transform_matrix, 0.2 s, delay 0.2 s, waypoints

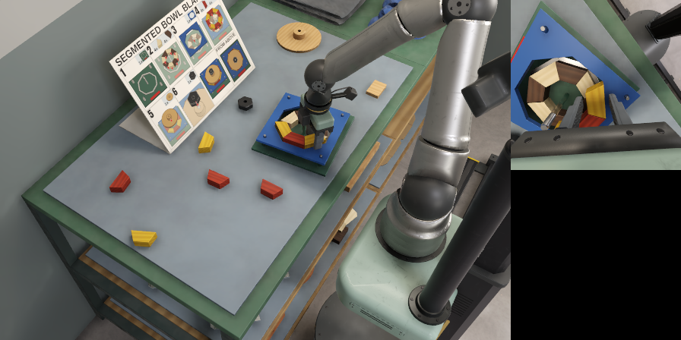R 374 -127 69, -1 0 -100, -79 61 0, 44. Camera -18 739 1162, 34 -50 -80, -84 -55 -1
matrix: -0.609 -0.793 -0.006 0.374 -0.793 0.609 -0.003 -0.127 0.006 0.003 -1.000 0.069; gripper: 0.044

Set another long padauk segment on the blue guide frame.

matrix: -0.606 -0.795 -0.009 0.374 -0.795 0.606 -0.002 -0.127 0.007 0.006 -1.000 0.081
